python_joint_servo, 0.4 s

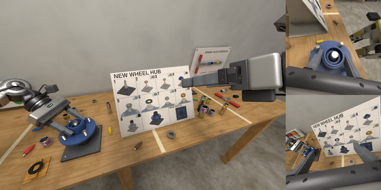R joints 72 58 -32 140 -97 73 50, 376 -105 1163, 61 63 -48, 60 -76 -25, 110. L joints 100 93 -103 109 -47 76 -80, 340 311 970, 1 -72 -70, -100 -1 0, 57. Torso joints 378. Base. Camera 129 14 1272, 83 12 -54, 14 -99 0
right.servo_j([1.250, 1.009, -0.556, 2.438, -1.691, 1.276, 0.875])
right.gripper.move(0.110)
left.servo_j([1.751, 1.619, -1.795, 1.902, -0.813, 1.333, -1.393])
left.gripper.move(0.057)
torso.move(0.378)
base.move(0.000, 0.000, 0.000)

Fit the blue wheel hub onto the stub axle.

right.servo_j([1.246, 1.014, -0.552, 2.441, -1.690, 1.272, 0.874])
left.servo_j([1.735, 1.620, -1.803, 1.898, -0.809, 1.316, -1.415])
left.gripper.move(0.047)
